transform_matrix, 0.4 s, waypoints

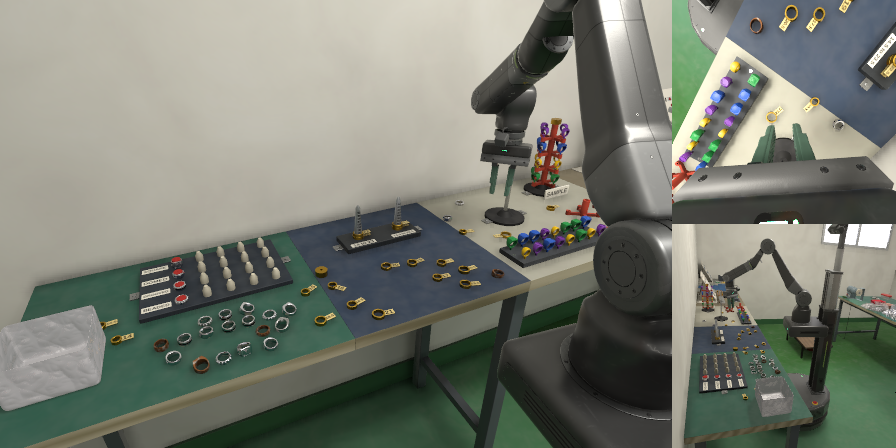R 583 -155 935, -6 6 -100, 69 73 0, 24. Base. Camera -235 500 1358, 86 -23 -47, -27 -96 -3
matrix: -0.723 0.688 -0.063 0.583 0.686 0.725 0.059 -0.155 0.086 -0.001 -0.996 0.935; gripper: 0.024
base: 0.000 0.000 0.000

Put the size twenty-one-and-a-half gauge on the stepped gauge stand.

matrix: -0.985 0.150 -0.087 0.580 0.149 0.989 0.013 -0.157 0.088 -0.001 -0.996 0.921
